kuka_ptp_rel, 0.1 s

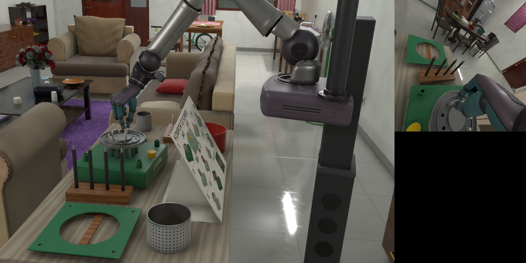R joints -3 54 3 89 -113 -32 68, 600 157 194, 0 3 -100, 50 86 3, 0, tips 16 38 125, 17 55 126, 6 45 65, -10 42 58, -22 41 52. Torso joints 858. Base. Camera -37 1343 666, 29 -89 -35, -95 -31 3

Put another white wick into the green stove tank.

PTP_REL {A1 0.59, A2 1.37, A3 0.80, A4 -0.42, A5 0.56, A6 0.76, A7 -1.36}
